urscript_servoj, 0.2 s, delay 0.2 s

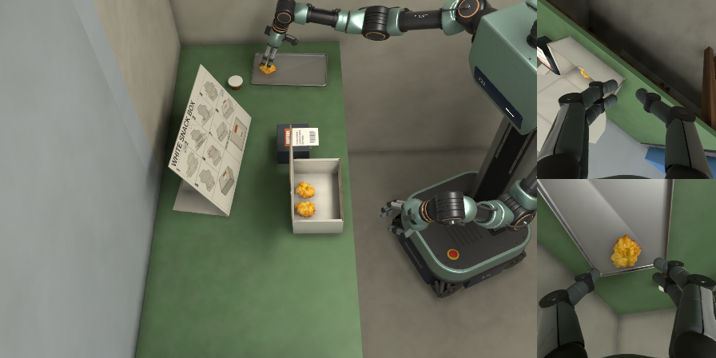R joints 50 43 42 24 -82 -82, 586 -678 864, 23 -19 -95, 63 77 0, 74, tips 0 -46 145, 12 45 147, -12 45 147. L joints 21 7 112 37 -103 -71, 556 157 910, 38 -47 -79, 6 87 -49, 25, tips 0 22 145, 12 -20 147, -12 -20 147. Torso joints 641. Base. Camera 1125 788 2368, -17 -53 -83, -92 39 -6
servoj([0.8719, 0.7573, 0.7290, 0.4220, -1.4318, -1.4303]) # right
rq_move(106) # right
set_thumb([0.000, -0.046, 0.145]) # right
set_index([0.012, 0.045, 0.147]) # right
set_middle([-0.012, 0.045, 0.147]) # right
servoj([0.3659, 0.1296, 1.9487, 0.6406, -1.8014, -1.2312]) # left
rq_move(205) # left
set_thumb([0.000, 0.022, 0.145]) # left
set_index([0.012, -0.020, 0.147]) # left
set_middle([-0.012, -0.020, 0.147]) # left
set_torso([0.641])
set_base([0.000, 0.000, 0.0000])

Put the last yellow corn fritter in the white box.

servoj([0.9089, 0.7338, 0.6087, 0.3923, -1.3451, -1.4653]) # right
rq_move(119) # right
set_thumb([0.000, -0.042, 0.145]) # right
set_index([0.012, 0.042, 0.147]) # right
set_middle([-0.012, 0.042, 0.147]) # right
servoj([0.3664, 0.1293, 1.9478, 0.6404, -1.8014, -1.2314]) # left
set_thumb([0.000, 0.021, 0.145]) # left
set_base([0.000, 0.000, -0.0001])
